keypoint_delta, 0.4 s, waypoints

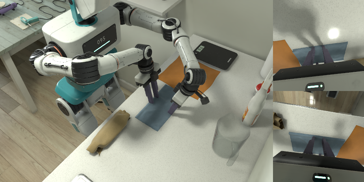R 58 905 783, 19 97 -14, 61 0 79, 33. L 145 906 717, -23 96 17, -61 0 -79, 33. Base. Camera 1837, -2 74 68, 100 3 0

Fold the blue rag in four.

R501509499499500500500500500 L500507501500500499500500499 B500500500
